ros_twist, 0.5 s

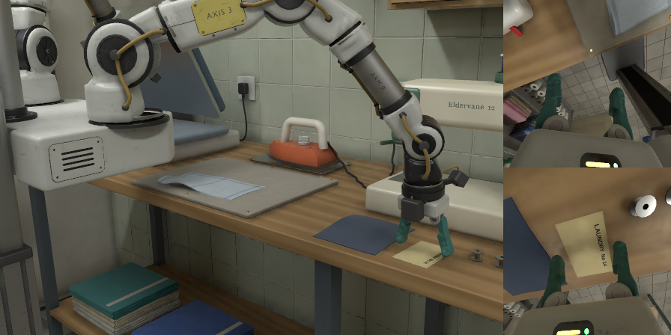R 411 -531 24, 13 -1 -99, -6 -100 0, 72. L 347 271 184, 0 0 -100, -61 -79 0, 72. Camera -418 -912 395, 70 67 -25, 69 -73 -3

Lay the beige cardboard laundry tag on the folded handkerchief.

right_twist: {linear: {x: 0.000, y: 0.002, z: -0.027}, angular: {x: 0.00, y: 0.00, z: 0.00}}
right_gripper: {position: 0.062}
left_twist: {linear: {x: -0.001, y: 0.002, z: 0.000}, angular: {x: 0.00, y: 0.00, z: 0.00}}
left_gripper: {position: 0.072}
